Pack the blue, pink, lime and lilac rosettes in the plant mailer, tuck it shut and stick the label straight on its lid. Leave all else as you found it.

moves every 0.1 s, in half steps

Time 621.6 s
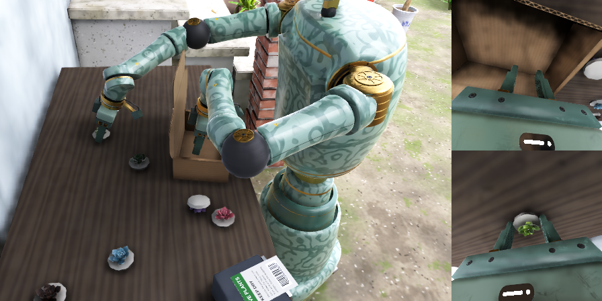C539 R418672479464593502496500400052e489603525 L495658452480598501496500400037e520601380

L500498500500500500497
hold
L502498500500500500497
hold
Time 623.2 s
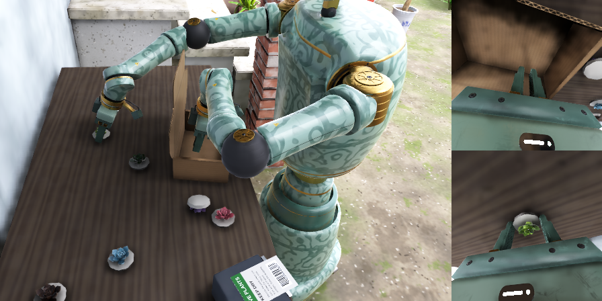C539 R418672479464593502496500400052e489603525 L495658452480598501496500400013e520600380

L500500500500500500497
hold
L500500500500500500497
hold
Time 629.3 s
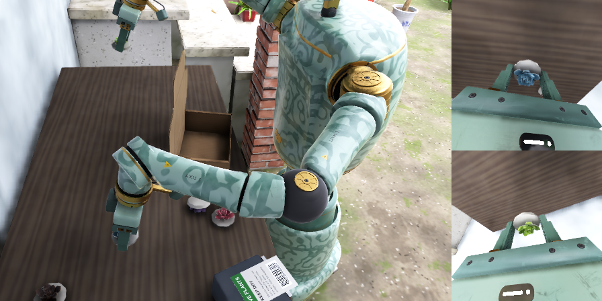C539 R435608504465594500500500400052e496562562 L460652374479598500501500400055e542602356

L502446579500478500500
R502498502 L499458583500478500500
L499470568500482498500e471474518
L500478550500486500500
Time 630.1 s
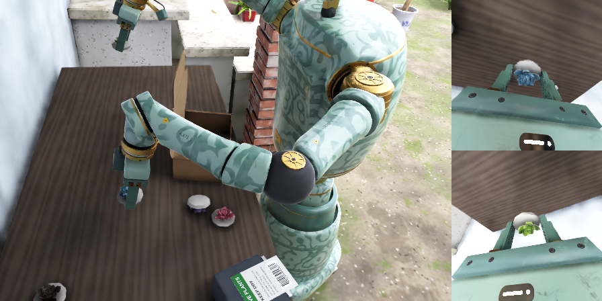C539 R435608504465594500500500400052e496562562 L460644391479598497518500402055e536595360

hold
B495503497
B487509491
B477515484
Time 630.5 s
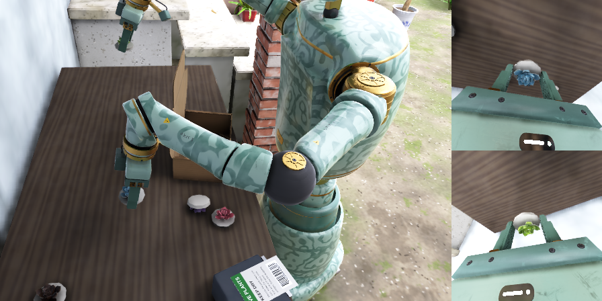C539 R439608505466594501498500400052e499562563 L461644392480598497516500401055e537595360

B468521478
B461526474
B457530470
B455531468
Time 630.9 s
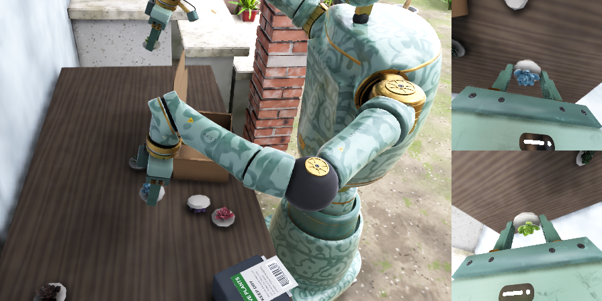C539 R460608509466594503490500400052e522562562 L473644394479598499508500400055e545595357

B454532468
B455531469
B458528472
B464524476
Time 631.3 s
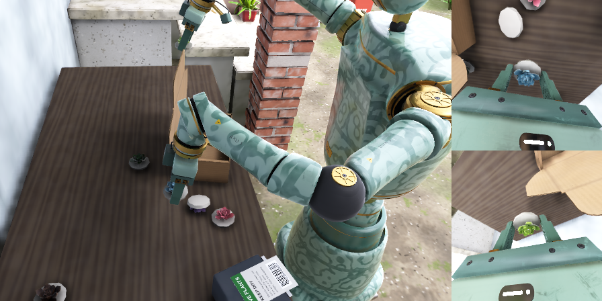C539 R483607511466594506482500402052e550562559 L486643396479598501500500400055e554595352

B472519481
B481513486
B490506493
hold
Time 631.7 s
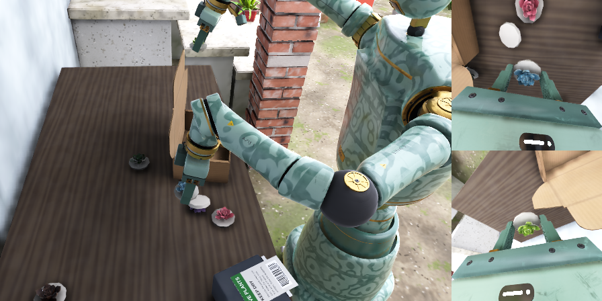C539 R492608512466594508479500402052e563562556 L491644396479598501496500400055e559595350

hold
hold
hold
hold
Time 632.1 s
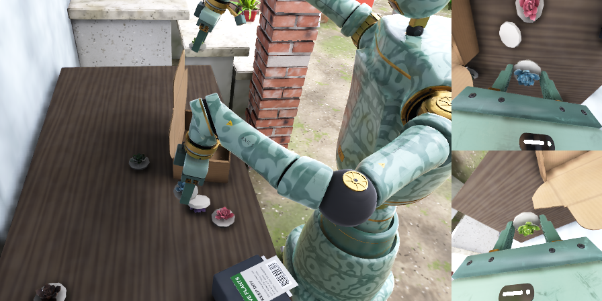C539 R491608512466594508479500402052e563562556 L491644396479598501496500400055e559595350

hold
hold
L504498524
L509498551
L511498579
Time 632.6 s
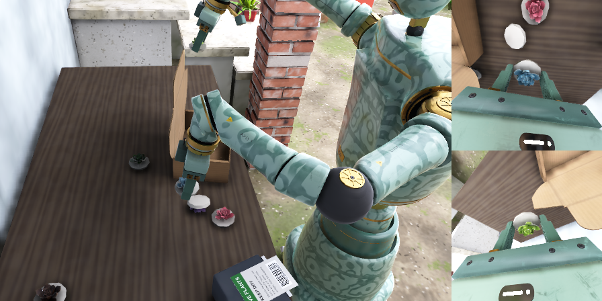C539 R491608512466594508479500402052e563562556 L492644401479598501496500400055e557595352

L510498595
L513496603
L513496605
L513498605
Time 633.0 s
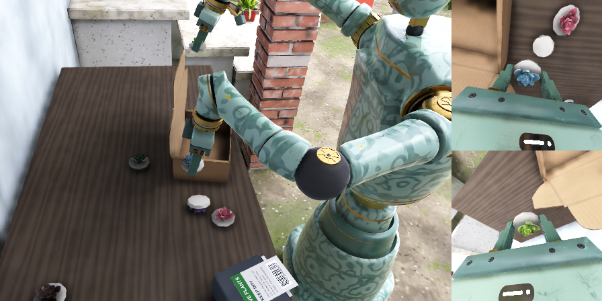C539 R491608512466594508479500402052e563562556 L494643422479598501496500400055e550594364

L513498605
L515498605
L513502601
L505526586
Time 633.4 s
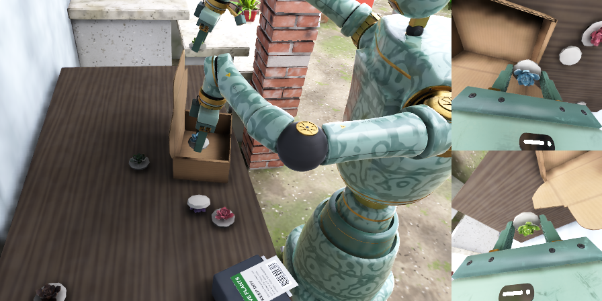C539 R491608512466594508479500402052e563562556 L497644444480598501496500400055e545592380

L497552562
L491574533
L485582511
L484580499
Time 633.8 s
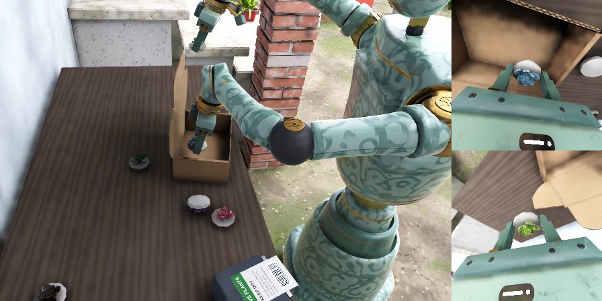C539 R491608512466594508479500402052e563562556 L495657453480598501496500400055e544600390

L486570497
L490556497
L492542497
L496522498
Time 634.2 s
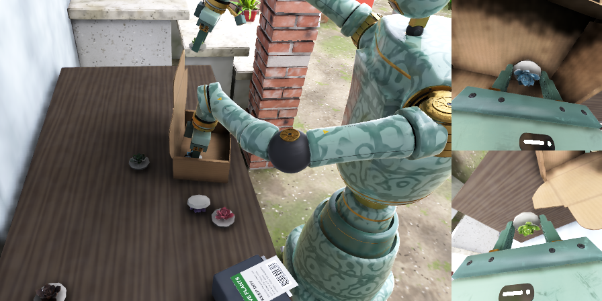C539 R491608512466594508479500402052e563562556 L492669453480598501496500400055e545608392

hold
hold
L500498498500500500513
hold
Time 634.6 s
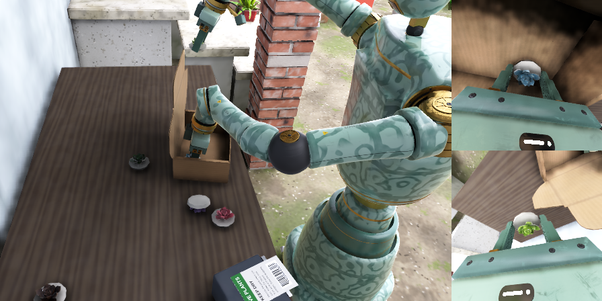C539 R491608512466594508479500402052e563562556 L492671452479598501496500400068e545608393

L502498500
hold
R502500498 L502494500
R507514483500498500500 L506474499
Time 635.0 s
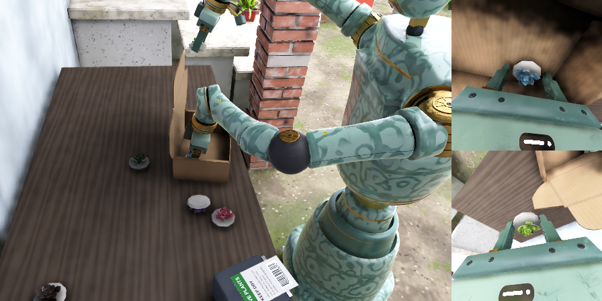C539 R491608512466594507479500402052e563562556 L492670452480598501496500400068e545608392

R511532463500496500500 L512448499
R515550444500492498500 L518420500
R520562432500490498500 L520402498
R522568426500490498500 L525398488
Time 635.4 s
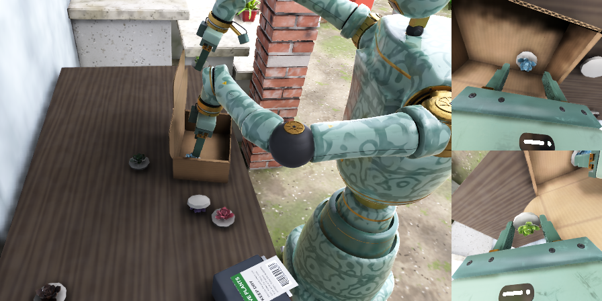C539 R494619500467594506484501401052e559566553 L496653452479598501496500400068e544600389

R521570424498490498500 L532408471500502500504
R521570422498490498500 L537444441500504500500
R521570424500490498500 L541482412500506500500
R520570426500490498500 L541504398500508498500
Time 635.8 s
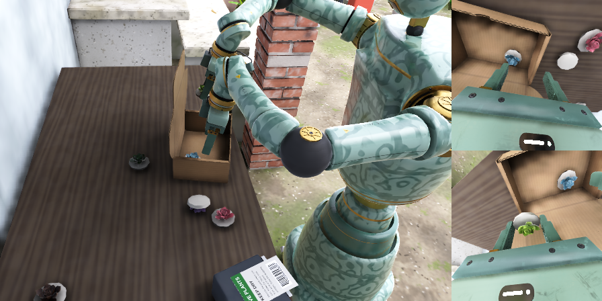C539 R498635484468595503491501400052e554573545 L504644438478598502493501400072e546593374

R516572430498490498500 L543510396498510498500
R505578447 L543512398498512498500
R495584466500496500500 L541516398500514498500
R485584485 L541522396500518498500
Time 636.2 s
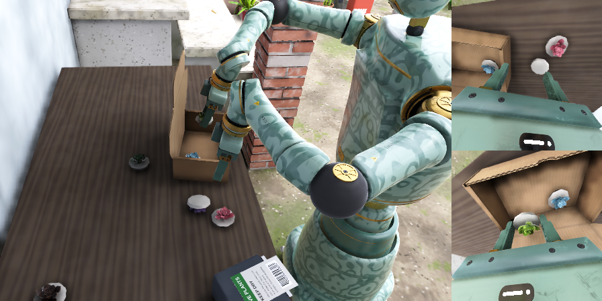C539 R499652474469595502496500400052e549582536 L512646417479598504483501401072e556595353

R478580496 L541528398498518500500
R476574502 L538536408498518498500
R478566502e499552486 L529544423500516498500
R482552502 L514550453500510498500
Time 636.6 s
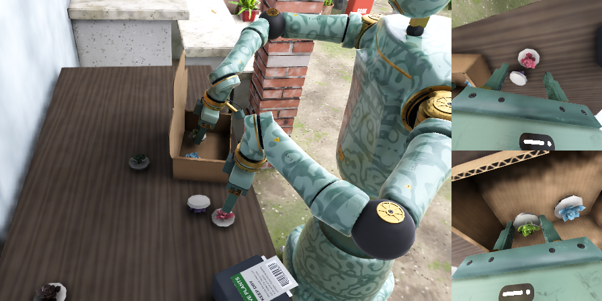C539 R494667474469595502496500400052e548593532 L518655399480598507471501404072e571599338

R488538503 L501550484
R494520503 L496532500498502500500
hold
hold
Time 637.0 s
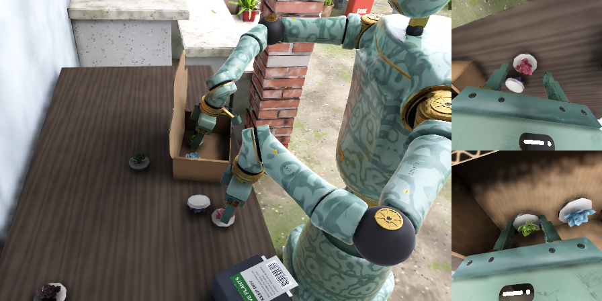C539 R493671474469595502496500400052e548597531 L518660399480598506470500405072e572602337

R502498500
hold
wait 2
R500498500500500500513 L496512502
L494528505500500500497
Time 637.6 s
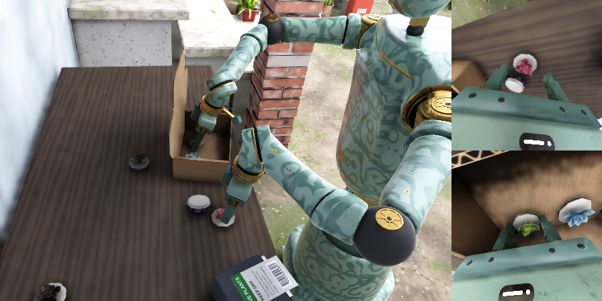C539 R493671474469595502496500400065e548597531 L517661399480598506470500405072e572603337

L492540505
L490540505
L492536505500500500497
R504494500 L494530505
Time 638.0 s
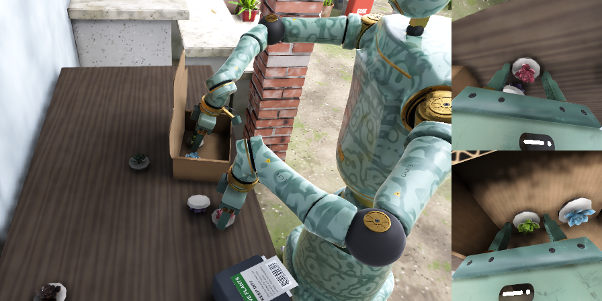C539 R492671474469595502496500400065e548597531 L515669400480598506470500405066e571607340

R510474499 L498518502500500500497
R516450501
R526422500 L500498500500500502497
R532406499
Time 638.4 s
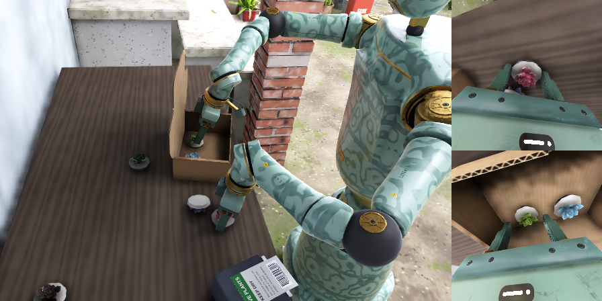C539 R496661474468595501496500400065e549591533 L515672400480598506470500405060e570608340

R538400499 L502498502500500500497
R540408499
R546434498
R546464498
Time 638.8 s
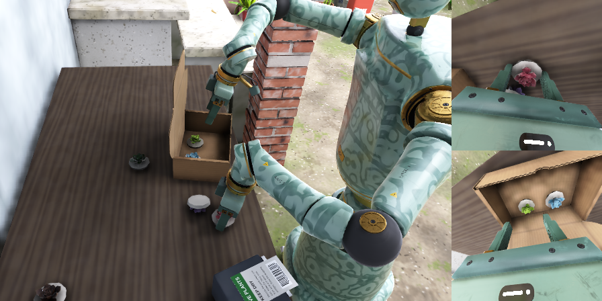C539 R504643474468595501496500400065e550578538 L515672401480598506470500405059e570608340

R530486499
R512496501
hold
hold
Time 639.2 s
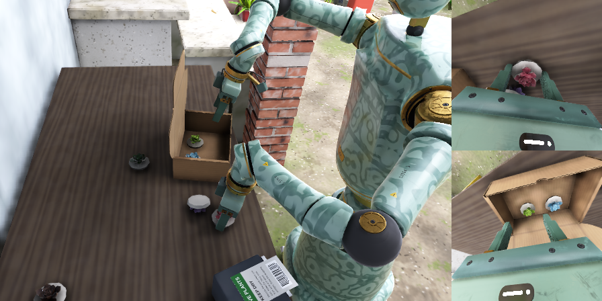C539 R507642474469595501496500400065e551577539 L515672401480598506470500405059e570608340

R502498518 L506474497
R501498538 L512444497
R503498560 L516416501500498500500
R504500574e524506564 L517406511
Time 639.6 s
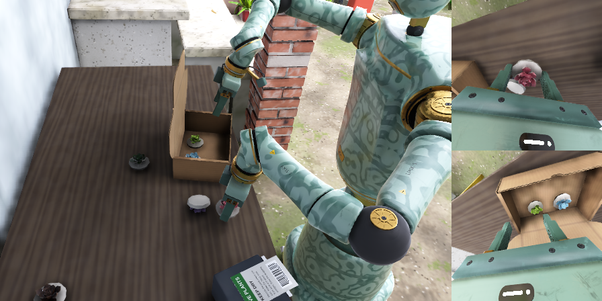C539 R508642483469595501496500400065e553577545 L517659400480598506471500404059e571603338

R503500578 L506422546500492496500
R503500576 L495446583499488492500
R501500562 L487462604499484490500
R502500544 L485468608499484490500
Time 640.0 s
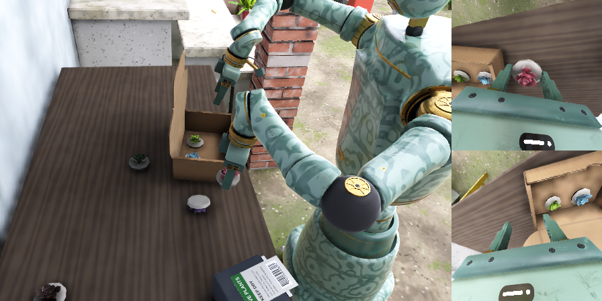C539 R508642497469595501496500400065e559577558 L516648417485599504480501402059e560597348

R502498522 L483472608499484492500
R503498508 L483476608499486492500
L481478608499486492500
L481484606499486492500
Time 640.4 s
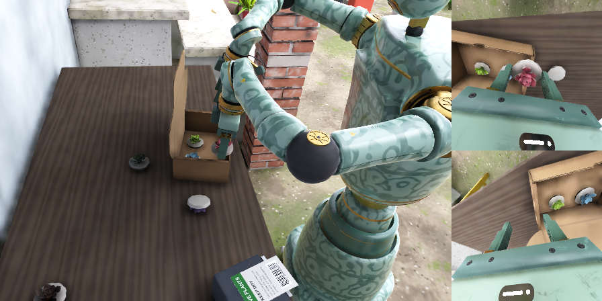C539 R508642499469595501496500400065e560577560 L513644439491600501491500400059e548591369

L482506592499488494500
L484534572499490494500
L489564539
L493584513
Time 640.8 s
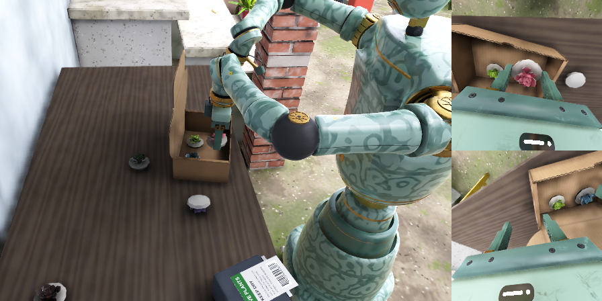C539 R508642499469595501496500400065e560577560 L510652452495600499496499400059e543593386

L496588498
L498580496
L498564498
L498546500
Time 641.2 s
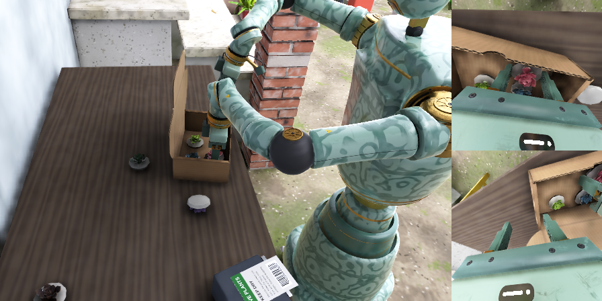C539 R508642499469595501496500400065e560577560 L509668452495600500496500400059e544604388

L500524500
hold
hold
hold
L502498498500500500513
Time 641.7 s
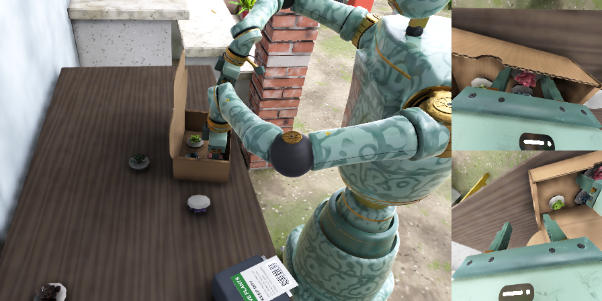C539 R508642499469595501496500400065e560577560 L509670452495600500496500400059e545606388

hold
hold
hold
L500496500
L502474502
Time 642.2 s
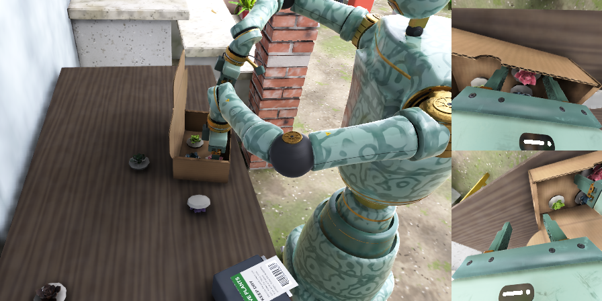C539 R508642499469595501496500400065e560577560 L509669452495600500496500400072e545606388

L504446502
L506418501
L506402497500498500500
L503402484500492502500
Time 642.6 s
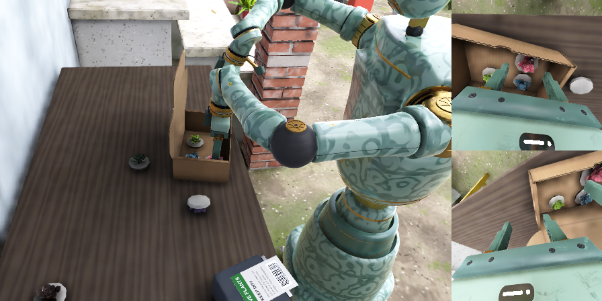C539 R508642499469595501496500400065e560577560 L509654452494600500497500400072e544596386

L497418466498482502508
L491454449496472502500
L488488437494464505500
L488506431494462505500e510498459
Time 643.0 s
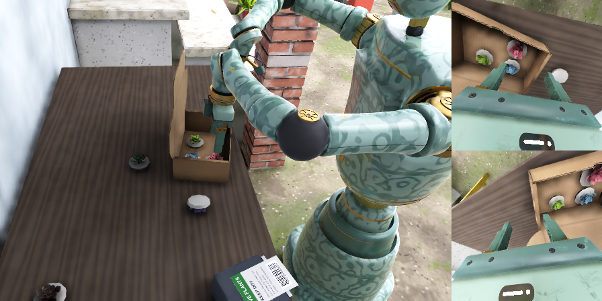C539 R508642499469595501496500400065e560577560 L508644442492600497515498401080e545587379

L486508431494462505500
L486508431496462504500
L488508431497462506500
L488506431495462506500
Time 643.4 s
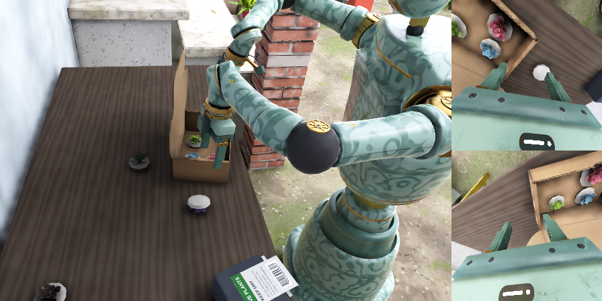C539 R508642499469595501496500400065e560577560 L505646428490599492542496409080e548587370

L488508433494464505500
L488514433494464505500
L486522437496468504500
L490534457496480502500
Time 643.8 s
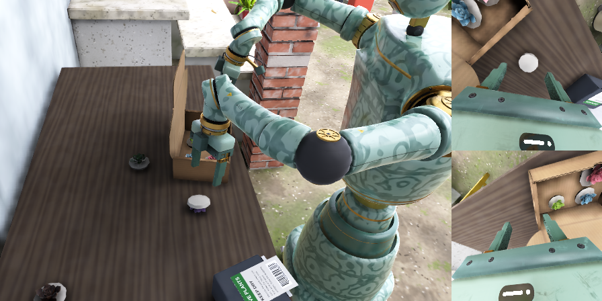C539 R508642499469595501496500400065e560577560 L502649414490598486564495423080e550587363

L494542478498492500500
L497530494
hold
hold
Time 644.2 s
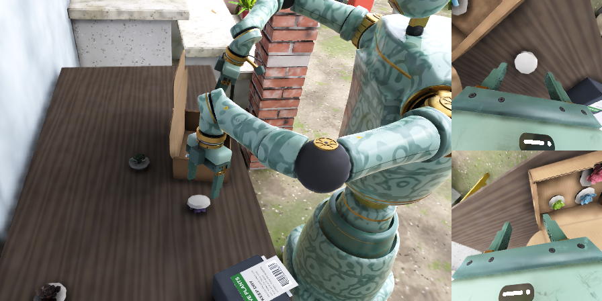C539 R508642499469595501496500400065e560577560 L501655411491598485567495426080e551590363

L502498500
hold
hold
L498520496
L495540492
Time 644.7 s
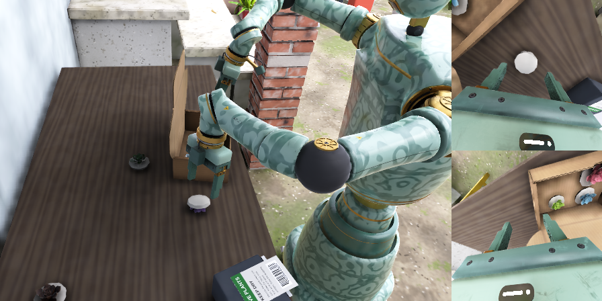C539 R509642499469595501496500400065e560577560 L501656411490598485566495425080e551591363

L493550491
L493550493500500500497
L495546492500500500496
L497540494
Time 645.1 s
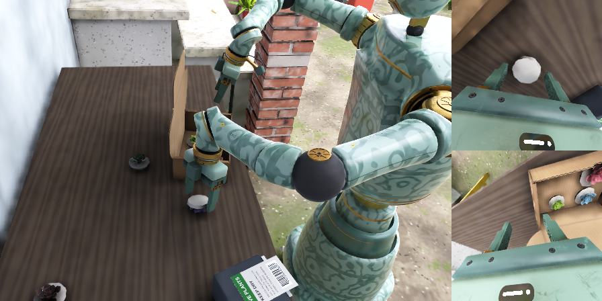C539 R508642499469595501496500400065e560577560 L499667409491598485566494426076e551597364

L500524496500500502497
hold
L500498498500500500497
L500498500500500500500
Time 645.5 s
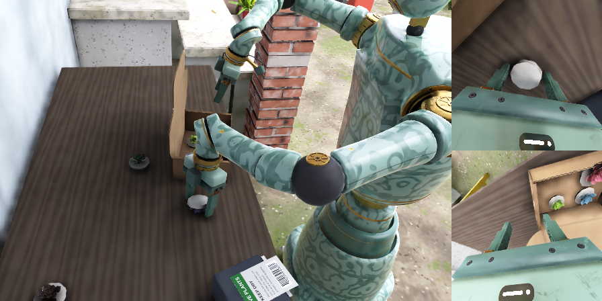C539 R508642499469595501496500400065e560577560 L499670408491598485567495426070e551599364

L500498500500500500497
hold
L502498500500500500497
hold
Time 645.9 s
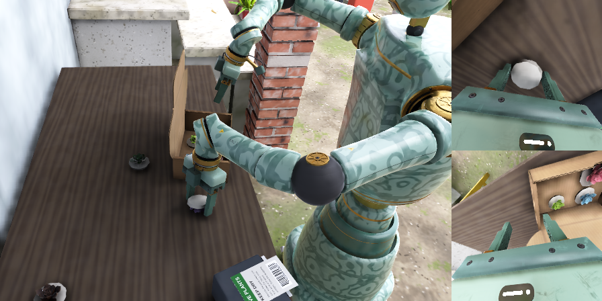C539 R508642499469595501496500400065e560577560 L499670409491598485566495425064e551599364

L502498500500500500497
hold
L500498500500500500497
hold
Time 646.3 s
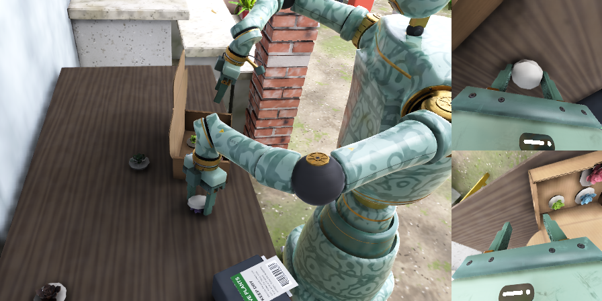C539 R508642499469595501496500400065e560577560 L499670408491598485567495426058e551599364

R502498500498500498517 L502496500500500502497
R502496496494502495500 L502476504
R503494490485504489500 L505452506
R505492484479506484500 L505438510506506505496
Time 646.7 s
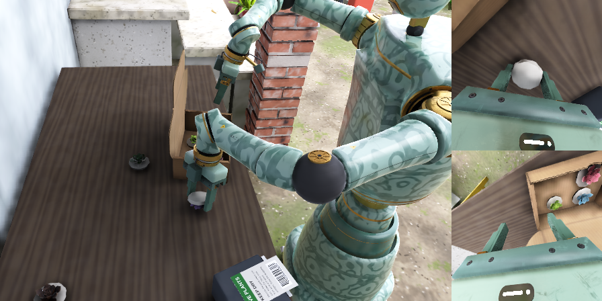C539 R509641497473596497494495400082e560578560 L499665409490598485567495425057e551596363

R506490481472508480500 L507438513513514511509
R506486477470510479500 L509446515519520516500
R506486477470510477500 L510454517524522518500
R506486477470510477500 L510460517524522518500
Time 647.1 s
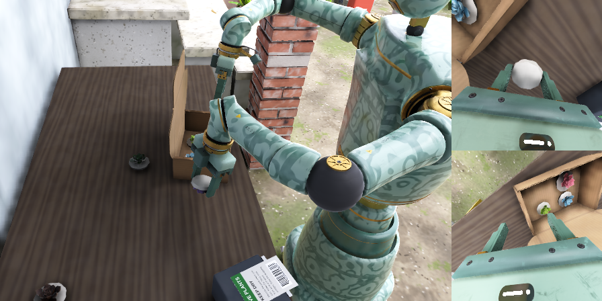C539 R510639493487597478485476404082e561582562 L501654412478598499556512418057e556593354

R506486479468510479500 L510460517524522518500
R506486479468508479500 L510458519524522520500
R506484479468508477500 L510458519524522520500
R504484478470510477500 L510460517524524520500
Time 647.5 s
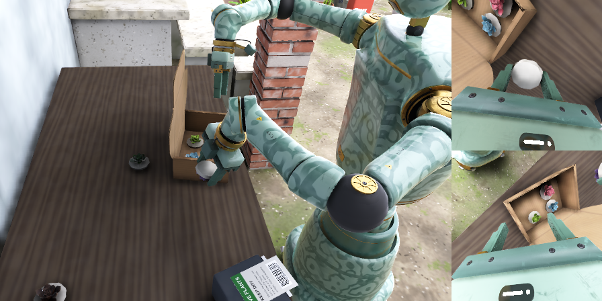C539 R511636489500590457474459413082e561588563 L503645416467592520539533414057e563595345

R504484478470510479500 L510458517524524520500
R504484478470510479500 L512460521524522520500
R504482480468510477500 L512462525524522520500
R504482480468510477500 L513466529524524518500
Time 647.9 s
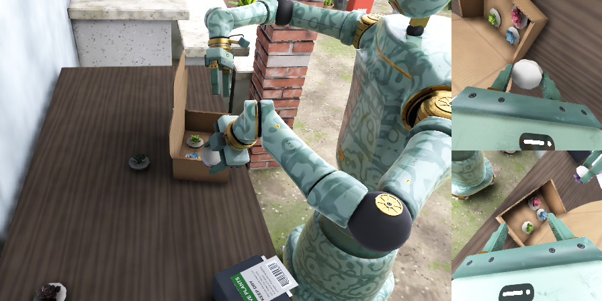C539 R511633484510578438460446426082e562594563 L505637421459581541519552417057e570597338

R504482480470508479500 L509470533524524518500
R504480480470508479500 L509474539524524520500
R502480480470510477500 L510478545524524520500
R502482482468510477500 L508482549524522520500
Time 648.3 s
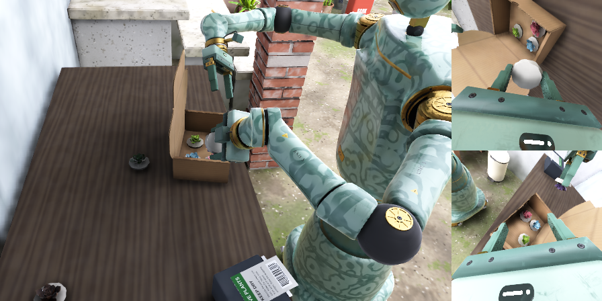C539 R512629480517560422446440442082e562600563 L507631429458567561497567425057e573600336

R502482482468510477500 L509486553524522520500
R502480482470510479500 L509488555524524520500
R500478480470510479500 L511486555526524520500
R500480482470508479500 L511486555526524520500
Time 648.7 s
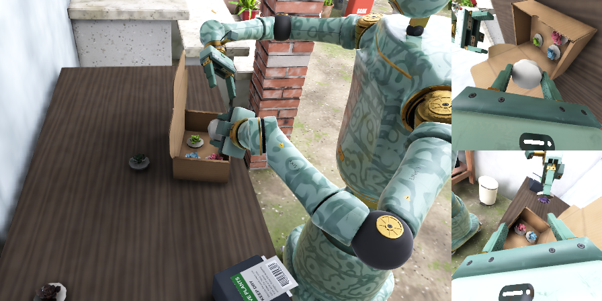C539 R512625476519538410432438460082e563607562 L509629440461548578475576441057e573607338

R501482484470508479500 L511486555524524520500
R501484488474508482500 L511488555524524520500
R501488490483506487500 L511486553524522520500
R501492494491502493500 L513486553524522520500
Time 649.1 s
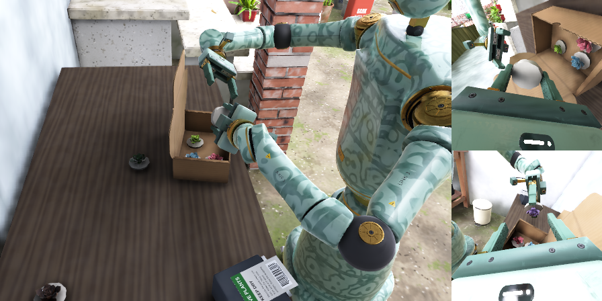C539 R512622473517519403423442474082e565614561 L510626451470528591456580460057e571616343

L512486551524524520500
L512486551524524520500
L512488547522522518500
L511490539518516517500
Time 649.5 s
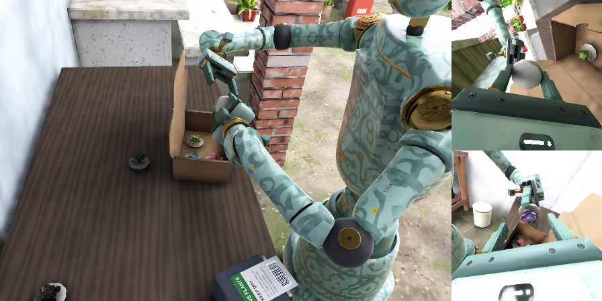C539 R512621472518518403422443475082e565614561 L513623462483509598440578482057e570630354

L508492527513512513500
L505494516509508507500
hold
L502498500500500500500
